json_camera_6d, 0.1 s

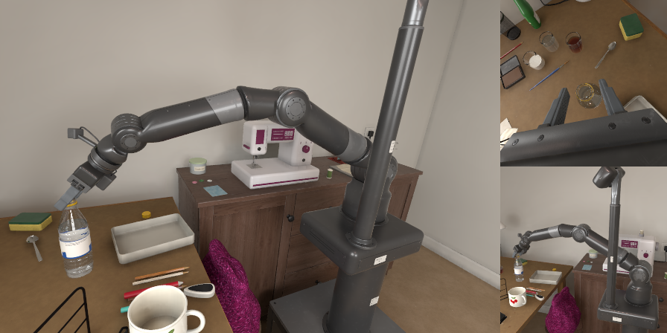R -433 77 631, -72 68 16, -10 -33 94, 53. Camera 516, 7 -95 -32
{"arm": {"position": [-0.433, 0.077, 0.631], "rotation": [-0.691, -0.658, -0.300, -0.098, -0.325, 0.940], "gripper": 0.053}}

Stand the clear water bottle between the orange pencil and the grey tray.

{"arm": {"position": [-0.433, 0.077, 0.631], "rotation": [-0.689, -0.660, -0.300, -0.098, -0.325, 0.941], "gripper": 0.022}}
